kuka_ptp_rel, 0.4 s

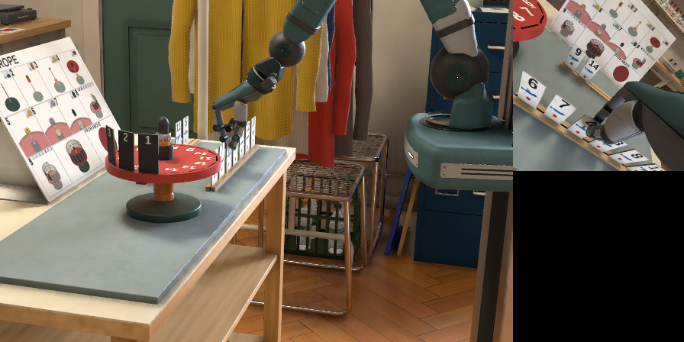R joints 11 18 132 -7 5, 519 -75 81, 1 5 -100, 97 -26 0, 0, tips 15 39 125, 16 53 126, 7 44 74. Torso joints 600. Camera 363 1689 541, 5 -96 -28, -100 -6 2

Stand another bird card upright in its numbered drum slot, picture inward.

PTP_REL {A1 0.00, A2 -1.12, A3 -0.05, A4 1.15, A5 0.00}
GRIP(0.5)
SET_thumb({thumb_x 0.0, thumb_y 2.6, thumb_z -0.8})
SET_index({index_x 0.6, index_y -3.3, index_z -1.2})
SET_middle({middle_x 0.0, middle_y 0.5, middle_z -5.1})
